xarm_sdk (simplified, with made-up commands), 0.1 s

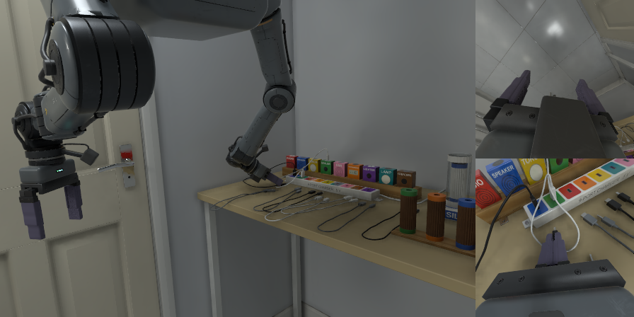R 269 -624 22, -41 -71 -58, -87 50 0, 4. L 160 241 143, 0 0 -100, 50 -87 0, 94. Base. Camera -570 451 375, 69 -70 -18, -72 -70 -6
right.set_servo_cartesian([268.8, -623.5, 22.0, 180.0, -54.7, -119.9])
right.set_gripper_position(36)
left.set_servo_cartesian([160.2, 241.1, 142.7, 180.0, 0.3, 30.0])
left.set_gripper_position(850)
base.move(0.0, 0.0, 0.0)

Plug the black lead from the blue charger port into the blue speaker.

right.set_servo_cartesian([268.8, -623.5, 22.1, 180.0, -54.7, -120.1])
right.set_gripper_position(241)
left.set_servo_cartesian([160.3, 241.1, 142.7, 180.0, 0.3, 30.0])
